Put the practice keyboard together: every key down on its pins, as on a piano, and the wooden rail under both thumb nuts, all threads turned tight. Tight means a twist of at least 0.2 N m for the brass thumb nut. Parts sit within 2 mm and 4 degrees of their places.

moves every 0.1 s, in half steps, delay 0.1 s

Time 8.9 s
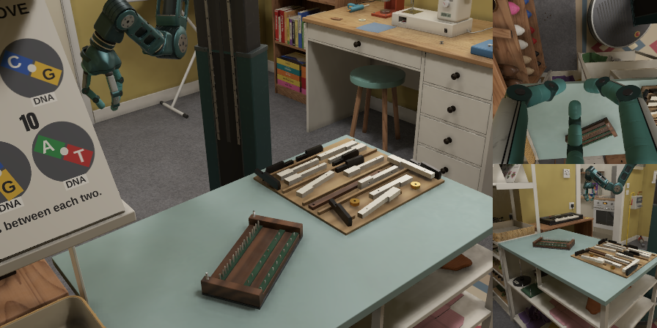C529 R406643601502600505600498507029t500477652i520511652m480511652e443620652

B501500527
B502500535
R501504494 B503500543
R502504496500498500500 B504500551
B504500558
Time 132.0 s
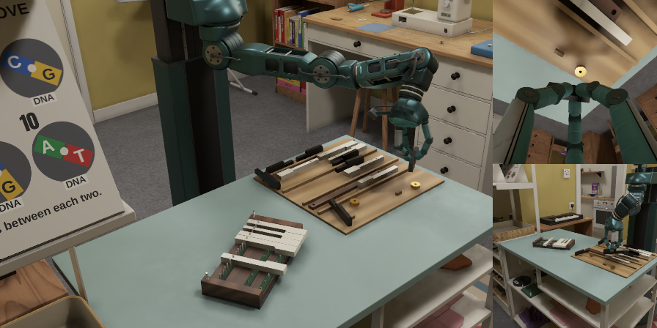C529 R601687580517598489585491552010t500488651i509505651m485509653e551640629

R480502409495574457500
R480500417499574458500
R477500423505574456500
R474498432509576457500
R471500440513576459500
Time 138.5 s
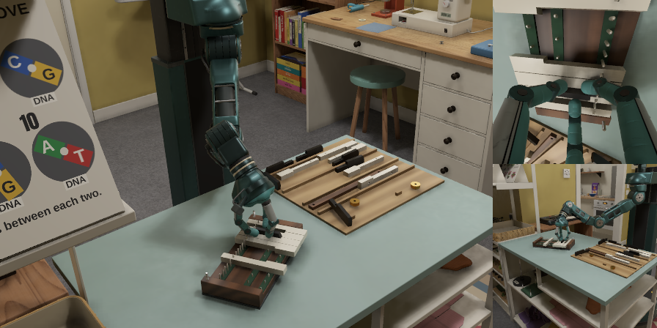C529 R501702530516599500439510579024t500480652i517510652m483510652e480679602

R500488500t500501500
R500482500i501500500
Ri498499500
R500496500i497498499
hold
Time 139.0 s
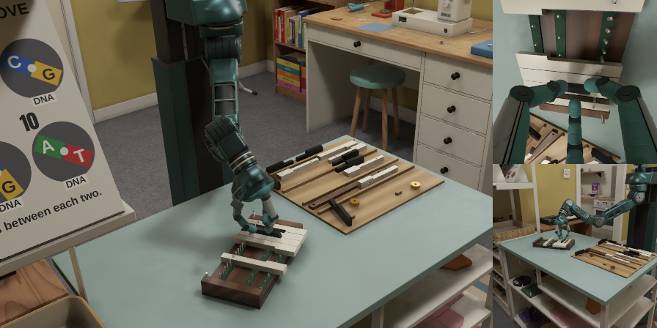C529 R501699530516599500439510579024t500480652i519511653m482510653e480678601

hold
R500500500
R500492500e500490500
R500482500e500480500
R500472500e500468500
R500464502e500460500
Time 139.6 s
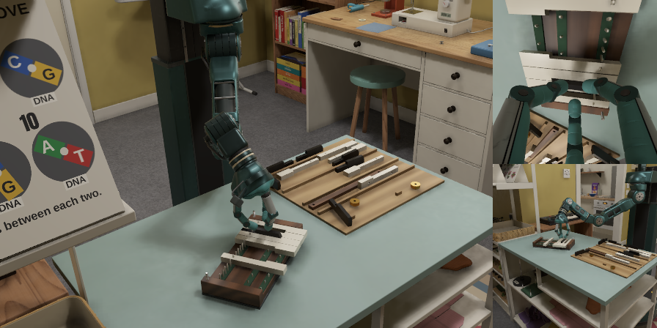C529 R501695530516599500439510579024t500480652i518510652m482510653e480674601

R500454500e500452498
R500446500e500448496
R502448500e500450496
R502454500e500454498
R500464500e500458500
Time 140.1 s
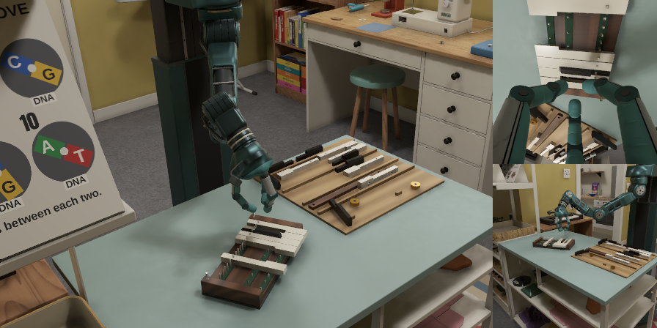C529 R501682530516599500439510579024t500480652i518510652m482510653e480662600

R500462500e498456500
R500458500e498454500
R500458500e500454500
R500458500e498454500
R500458500e498454500
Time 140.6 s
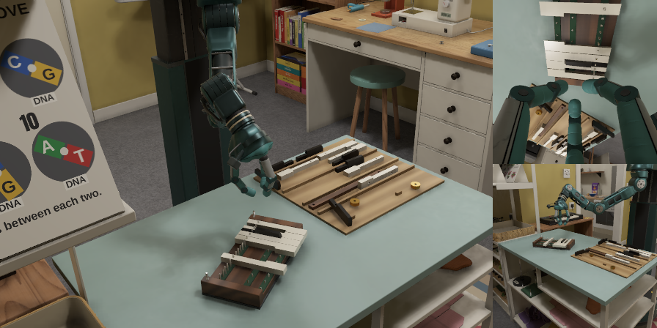C529 R501671530516599500439510579024t500480652i518510652m482510653e480651600

R500458500e500454500
R500458500e500454500
R500456500e500454500
R500458500e500456500
R500460500e500456500
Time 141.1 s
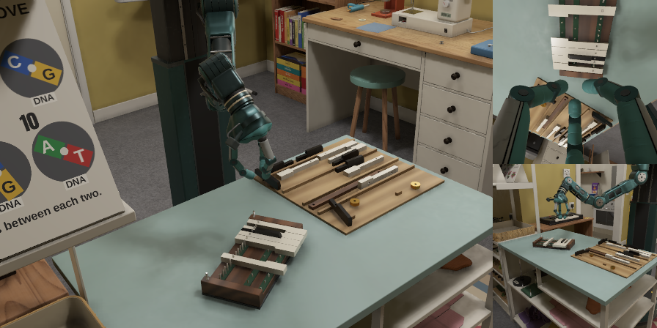C529 R501660530516599500439510579024t500480652i518510652m482510653e480640600

R500460500e500456500
R500460500e500456500
R500462500e500458500
R500462500e500458500
R500462500e500458500
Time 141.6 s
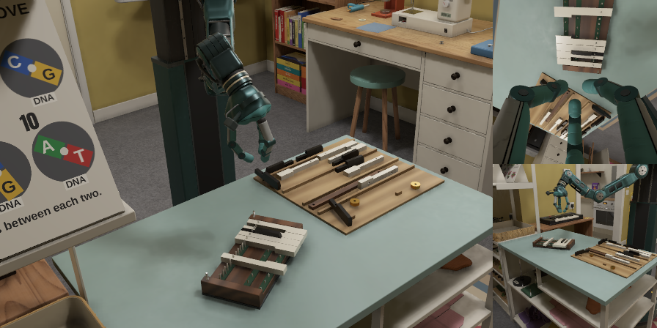C529 R501649530516599500439510579024t500480652i518510652m482510653e480629600

R500462500e500458500
R500462500e500458500
R500464500e500458500
R500472500e500462504
R500484500e500474502
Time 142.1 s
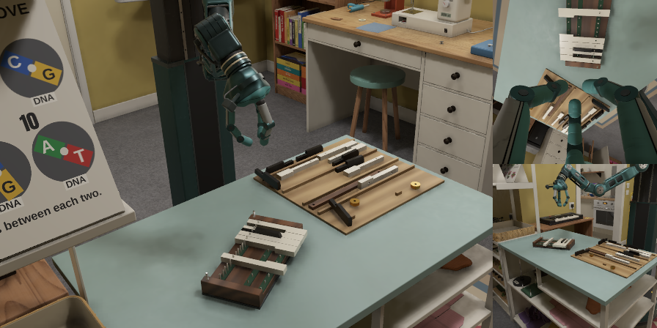C529 R501640530516599500439510579024t500480652i518510652m482510653e480619601

R500494500
hold
hold
hold
hold
R510500517498492500500i499499500m501499500
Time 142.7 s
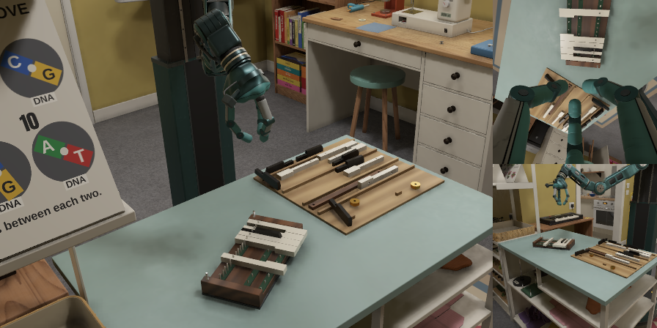C529 R501639530516599500439510579024t500480652i518510652m482510653e480618601

R518502536496484500500
R530504556496474502500
R540502571496466504500
R552500591494456503500
R558500603492450503500
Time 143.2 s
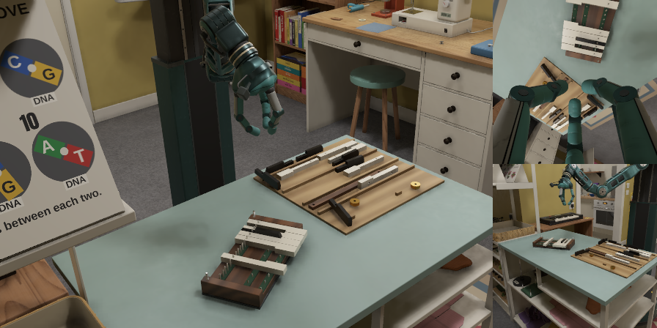C529 R508639543515599499424512564022t500480652i517510652m484510652e483627607

R568498607488446501500
R577494602486448496500
R587490597483450492500
R594488592483454488500
R596492594486454486500
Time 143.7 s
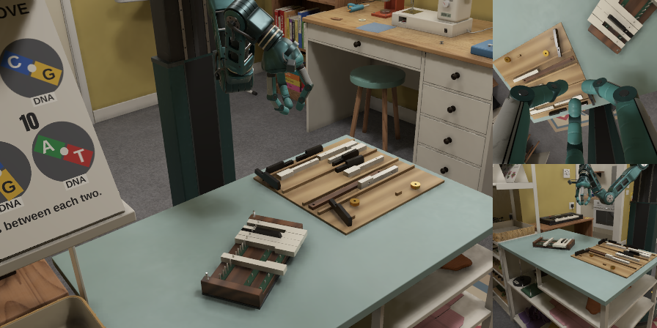C529 R527637568518598492405520523022t500480652i517510652m484509652e492637618

R593498598487456488500
R587508601489456491500
R582516604491456493500
R576524606493456495500
R572532607492456497500
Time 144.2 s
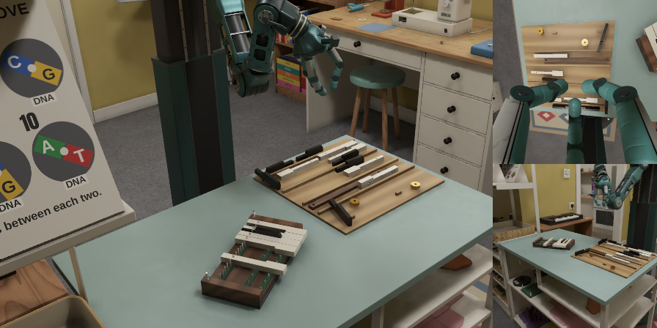C529 R549637594530595490405528483022t500480652i517510652m484509652e501645630

R564544608494458501500
R560552608494458503500
R554560605493458505500
R548566604491456509500
R542574602491456511500
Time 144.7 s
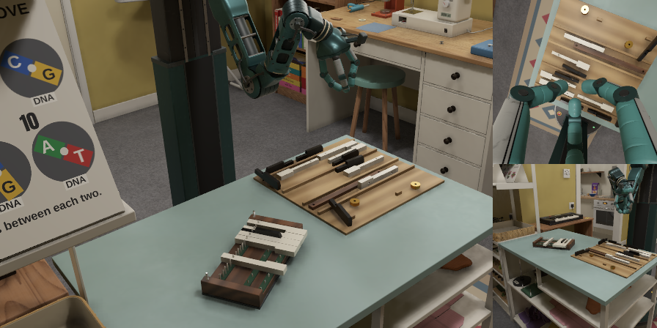C529 R565650621530595495418523447022t500480652i517510652m484509652e506652647

R537578599490456513500
R529584594492456515500
R520586587492456517500
R502584565494462517500
R485580543494470519500
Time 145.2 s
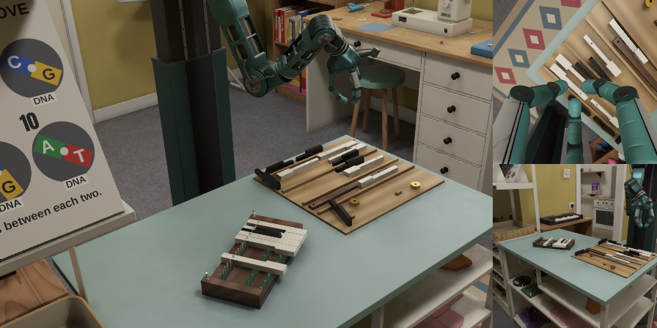C529 R572670645518598496443507418022t500480652i517510652m484509652e506655660

R473572521496480518500
R469560508498488516500
R474546501501492512500
R480536500501494508500
R490520501
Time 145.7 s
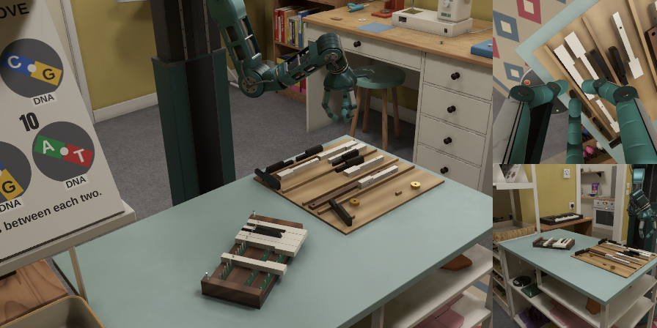C529 R566686649505600495455498411022t500480652i517510652m484509652e502657663

hold
R500502500
hold
hold
B500500493
B500500481
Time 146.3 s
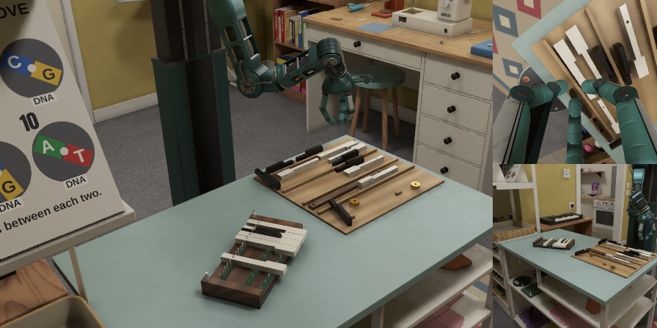C529 R565687649504600496455498411022t500480652i517510652m484509652e501657664

B500500465
B500500451
R498502498 B500500439
B500500430
R500502498 B500500425
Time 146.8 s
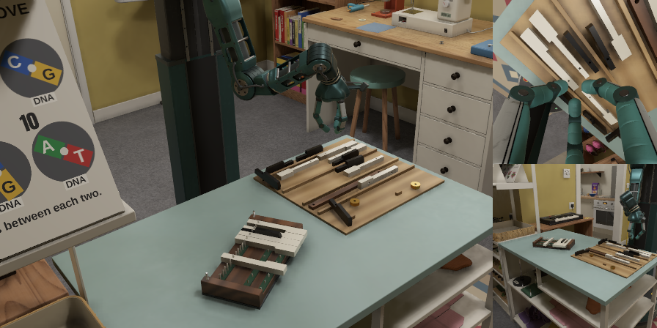C529 R555687632503600495440498420022t500480652i517510652m484509652e496657658

R500502498 B500500422
B500500422
B500500425
B500500431
B500500439
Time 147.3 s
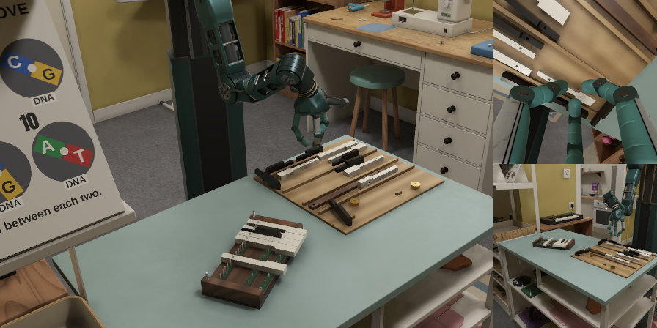C529 R536687610502600494421498439022t500480652i517510652m484509652e486657651

B500500450
R501502502 B500500463
B500500478
R503502501 B500500490
R503502501
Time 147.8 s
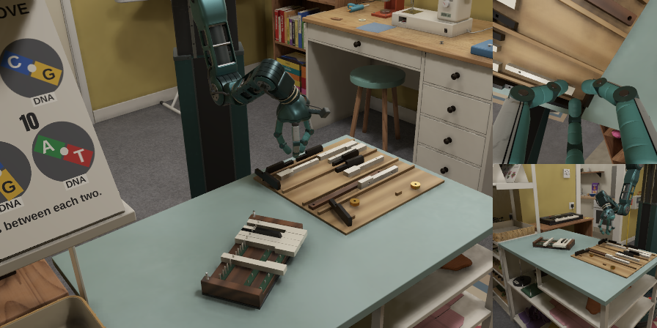C529 R526687603501600494414498449022t500480652i517510652m484509652e481657649

B500500498
B500500496
B500500494
B500500492
B500500490
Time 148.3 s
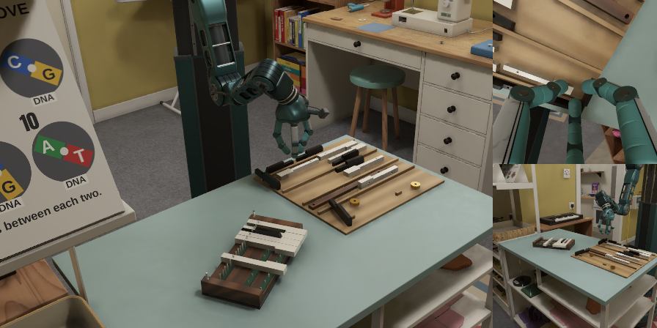C529 R525687602501600494413498450022t500480652i517510652m484509652e480657649

B500500488
B500500487
B500500486
B500500485
B500500484
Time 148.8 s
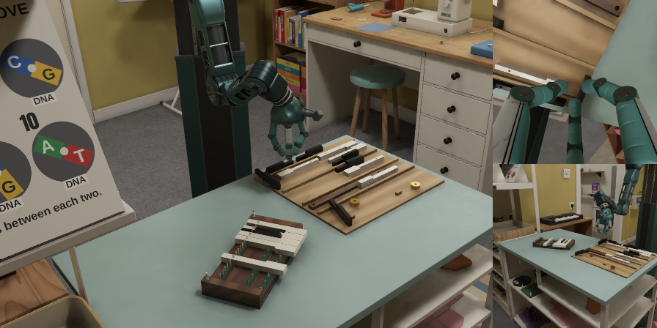C529 R521687599501600494411498454022t500480652i517510652m484509652e478657648

B500500483
B500500482
B500500482
B500500481
B500500481
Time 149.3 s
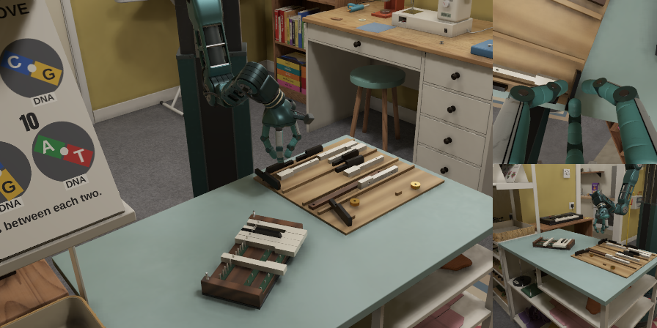C529 R515687596500600494408498460022t500480652i517510652m484509652e476657648

B500500481
B500500482
B500500482
B500500482
B500500483
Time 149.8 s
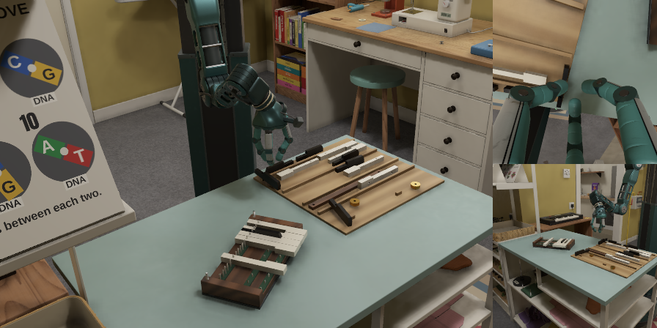C529 R509687593500600494406498466022t500480652i517510652m484509652e473657647

B500500484
B500500485
B500500487
B500500488
B500500489
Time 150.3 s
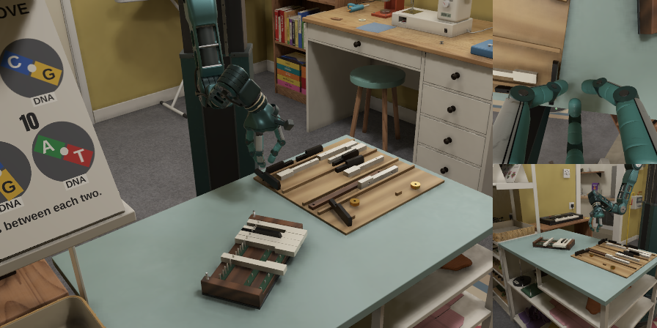C529 R504687591499600494404498471022t500480652i517510652m484509652e471657647

B500500490
B500500493
B500500494
B500500496
hold
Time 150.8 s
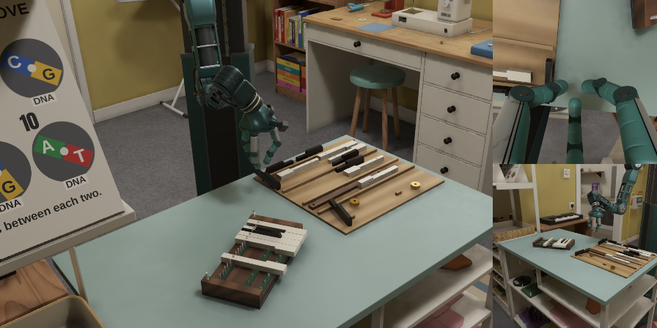C529 R501687590499600494404498473022t500480652i517510652m484509652e469657647

hold
B500500499
hold
B500500498
B500500498
B500500497
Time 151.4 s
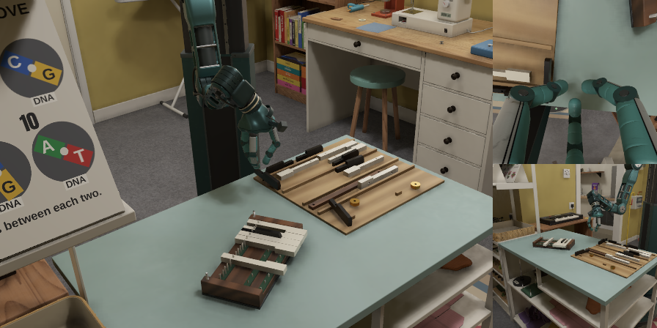C529 R501687590499600494404498474022t500480652i517510652m484509652e469657647

B500500496
B500500495
B500500495
B500500495
B500500494
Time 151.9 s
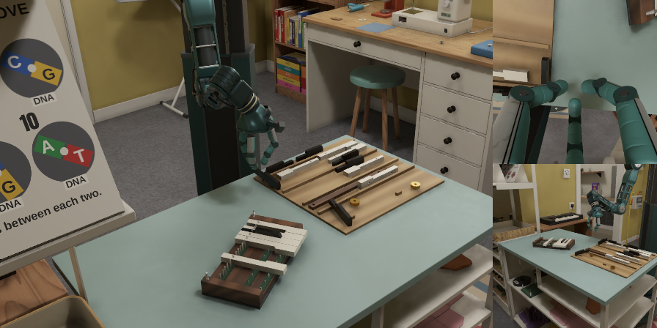C529 R499687589499600494403498475022t500480652i517510652m484509652e469657647

B500500493
B500500493
B500500493
B500500493
B500500492
